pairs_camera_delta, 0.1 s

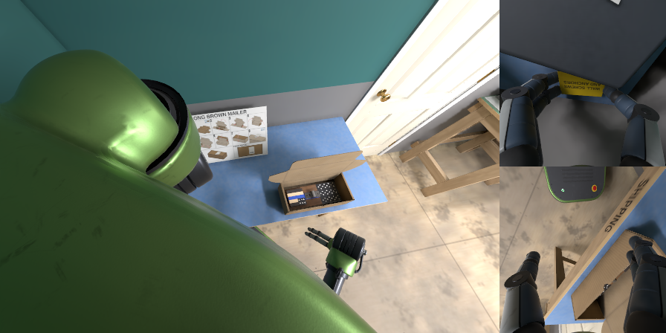R 315 333 724, -18 22 96, -75 -66 1, 126, tips 0 -75 145, 12 74 146, -12 74 147. L -536 -136 1075, -5 26 96, -96 25 -12, 59, tips 0 37 145, 12 -39 146, -12 -39 147. Base. Camera 1778, 0 -43 -90

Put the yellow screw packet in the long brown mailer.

R: position x=+0 y=+0 z=+0 rotation rx=+0.0 ry=+0.0 rz=+0.0 thumb thumb_x=+0 thumb_y=+0 thumb_z=+0 index index_x=+0 index_y=-1 index_z=+0 middle middle_x=+0 middle_y=-1 middle_z=+0 | L: position x=+0 y=+1 z=+1 rotation rx=-0.1 ry=-0.2 rz=+0.1 grip=-15 thumb thumb_x=+0 thumb_y=-12 thumb_z=-2 index index_x=+0 index_y=+11 index_z=-2 middle middle_x=+0 middle_y=+13 middle_z=-2 | base forward=+0 left=+0 turn_left=+0.0
